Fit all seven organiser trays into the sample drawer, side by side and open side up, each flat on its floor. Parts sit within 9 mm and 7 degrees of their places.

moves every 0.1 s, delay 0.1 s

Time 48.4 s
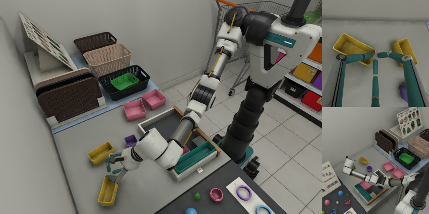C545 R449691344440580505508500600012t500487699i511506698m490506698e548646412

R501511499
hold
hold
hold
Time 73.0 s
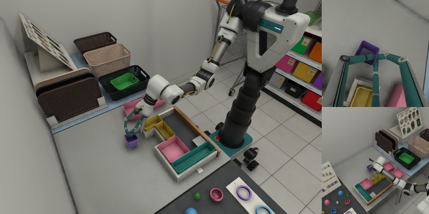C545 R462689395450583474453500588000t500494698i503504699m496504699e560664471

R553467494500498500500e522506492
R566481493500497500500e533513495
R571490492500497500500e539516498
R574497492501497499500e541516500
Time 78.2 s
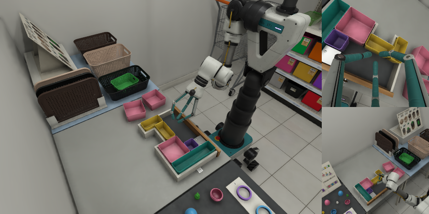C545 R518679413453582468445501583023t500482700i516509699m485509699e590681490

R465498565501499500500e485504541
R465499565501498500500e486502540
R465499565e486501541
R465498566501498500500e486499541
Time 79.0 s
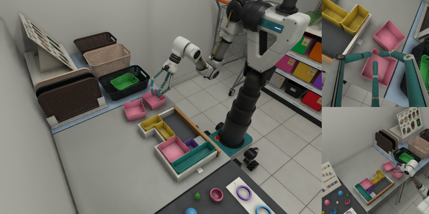C545 R492680459455583467441500581023t500482700i516509699m485509699e580682519

R476513546500499500500
R484512532500499500500
R491507518
hold
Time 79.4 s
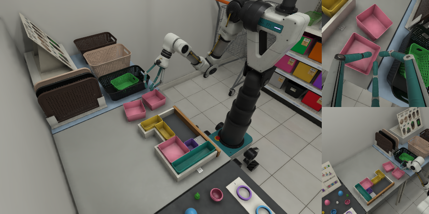C545 R482684477456583466440500580023t500482700i516509699m485509699e580680530

hold
hold
R502506499t500502500i498499500m501499500
R502512499t500504499i496498499m503498499
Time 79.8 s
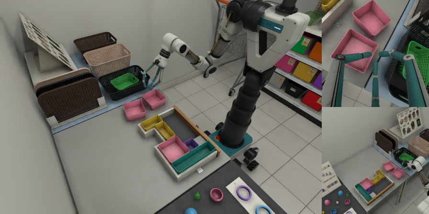C545 R481685479455583467440500580023t500482700i516509699m485509699e580680531

R501519499t500509497i490494497m510494497e512501506
R501521500t500501500i499500500m501500500
R501521500t500497501
R502517500t500495502i505503502m495503502
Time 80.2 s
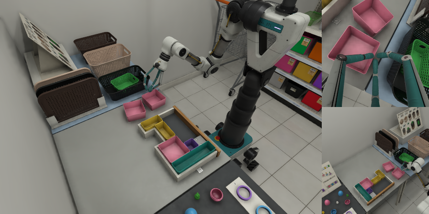C545 R481691479456583467440500580008t500489698i509505697m491505697e584681532

R502510499
R501504500501500501500
hold
R501499500
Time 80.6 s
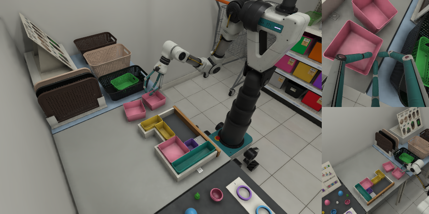C545 R481696479455583467440500580019t500484700i514508699m487508699e587681532

hold
Rt500503500i498499500m501499500
Rt500505500i496498500m503498500
Rt500505500
Rt500505500i496498500m504498500
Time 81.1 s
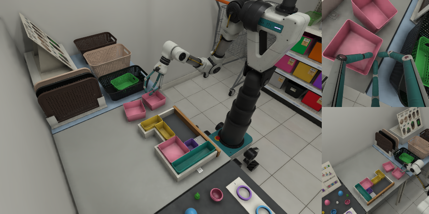C545 R481696479455583467440499580015t500487700i512507699m488507699e587681533

Rt500505500i496498500m503498500
Rt500505500i496498500m503498500
Rt500500499i496497500m504498500
Rt500500499i496497500m499500500
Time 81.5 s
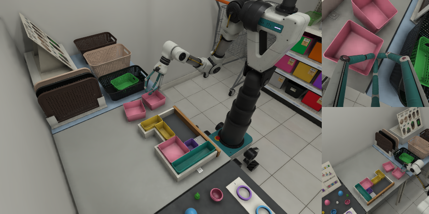C545 R481696479455583467440499580005t500491700i507505700m492505699e587681533

Ri495496500m499500500
Rt500507498i493495497m507496497
Rt500519492i479487488m523487489
Rt500530486i466479477m536479479
R501497499t500533484i462477474m539477476
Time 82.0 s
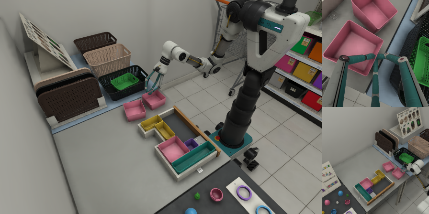C545 R481696479455583467440499580000t500493698i503503699m495503698e587681532

R501489499499500500500t500531485
R502478498
R504464494499500499500
R509456488499500499500
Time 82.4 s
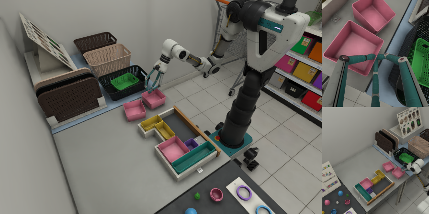C545 R481692478455583467440500580000t500494698i503503699m496503698e586681532

R516457474499501499500e475498482
R523465461499501499500
R529477449
R532488443500501499500
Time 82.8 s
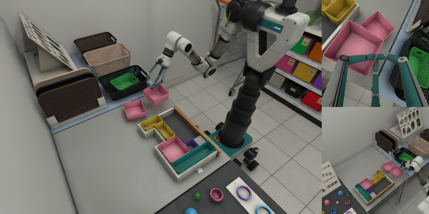C545 R487678469456583466441501581000t500494698i503503699m496503698e578680526

R535496441500502500500
R537498441e511503468
R540499442499501500500e514502470
R542499444e515501469
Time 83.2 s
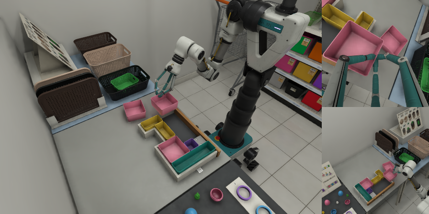C545 R499677448455583467443501582000t500494698i503503699m496503698e580682513

R542499444499501499500e517501467
R542500445e517500467
R538501447499501500500e516498469
R534502452500501500500e515498473
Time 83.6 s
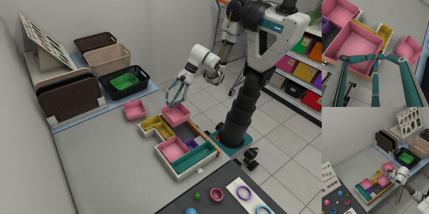C545 R513677428455583467444502583000t500494698i503503699m496503698e585682501

R527502462e511497479
R520501472e508498485
R512501484499500500500e504499492
Re502500497
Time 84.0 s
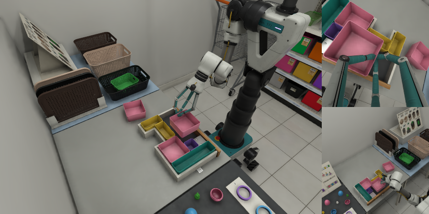C545 R522678416454583468445501583000t500494698i503503699m496503698e590681493

hold
R501499500
R501499500500500500500
hold
R501501500
R500504501
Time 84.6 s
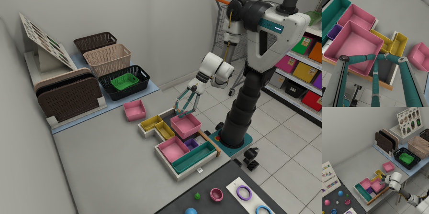C545 R523678414454583468445502583000t500494698i503503699m496503698e590681492

R500507501500499500500
R500509501
R501512500
R502515500
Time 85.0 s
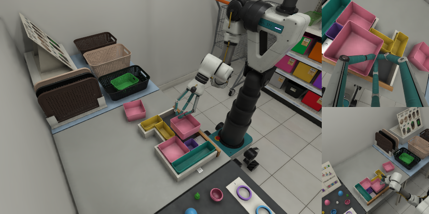C545 R522680415455583467444502583000t500494698i503503699m496503698e591682494

R502517499
R502519499
R502520498e504502513
R502520499e503502513
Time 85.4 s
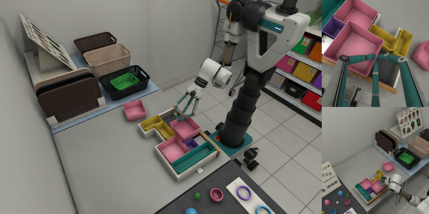C545 R522687415455583467444502583000t500494698i503503699m496503698e594683498

R502516499e502501511
R502513499
R501507499
R501503500
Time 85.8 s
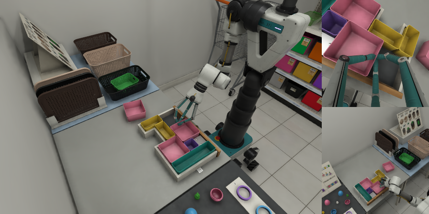C545 R523693414455583467444502583000t500494698i503503699m496503698e595683502

R501500500
hold
hold
Rt500516493i480488489m520488490
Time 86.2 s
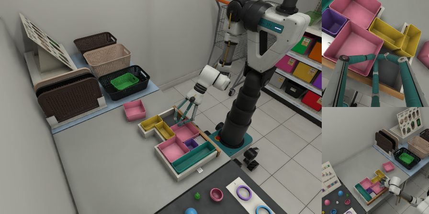C545 R523694414455583467444502583000t500494698i503503699m496503698e595683502

R501500500t500499500i500500501m500500501
R501499500i501500500m499500500
Rt500499500i501501500m499501500
R501497500t500499499i501501499m499501499
R501496500t500498499i502501499m498501499
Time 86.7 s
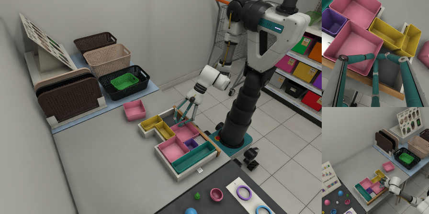C545 R523694414455583467444502583003t500491698i505505699m494505699e595683502

R501490500t500491500i509504500m493503500
R501485499t500491501i509504500m492503501
R501477499t500494502i508503501
R499471500501500500500t500499501m497502501
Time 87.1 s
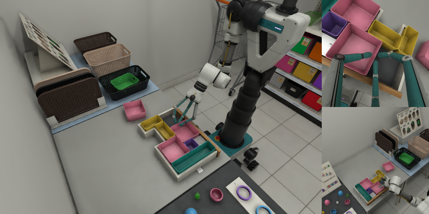C545 R523691414455583467444502583020t500482698i513509699m487508699e595683501

R489467508501501500500e482495484
R476468516501503500500e475494488
R460478527501505500500m499500500e471495498
R449488535500506501500e470496507
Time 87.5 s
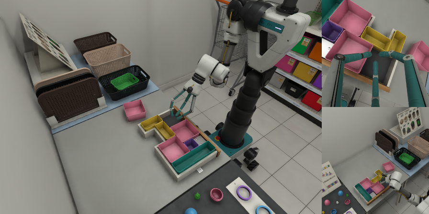C545 R517680418454583469446502584023t500482699i515509700m485509699e590681495

R442495540501507501500e470497513
R440498541501507501500e470496514
R439498541501507501500e469494514
R439499541500507501500e469494515
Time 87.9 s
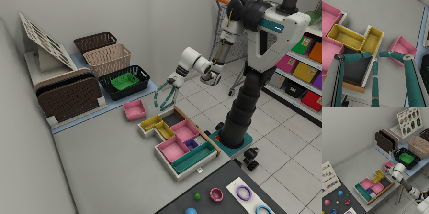C545 R496679432452583473453501588023t500482699i515509700m484509699e579680498

R439499541500507501500e469493515
R440501541500507501500e470492515
R443505539501507501500e473491516
R447509537501507501500e477492516
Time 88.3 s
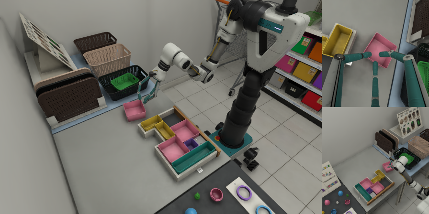C545 R474679447449583477460501592023t500482699i515509700m484509699e568678503

R458511529501505501500e484493514
R470510521500504501500e489496511
R484505511500502501500e495498507
hold
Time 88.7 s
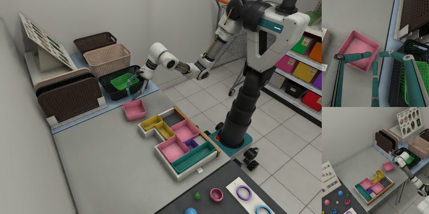C545 R459683457448583481466500594023t500482699i515509700m484509699e561675508

R500499500
hold
hold
R502506500i498499500m501500500
R502513500t500506499i492495498m507496498
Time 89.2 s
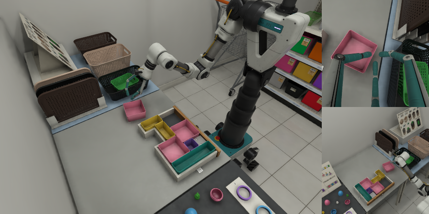C545 R458684457447583481466500594023t500482699i515509700m484509699e561675509

R503520500t500502500i499499500m501499500
R502522500t500504499i495497498m505497499
R502521500t500499501i504502501m498501501
R502517500t500499501
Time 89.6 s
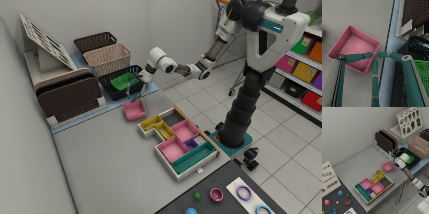C545 R458691457448583481466500594014t500486699i510506698m489506698e564676510

R502511500
hold
hold
hold
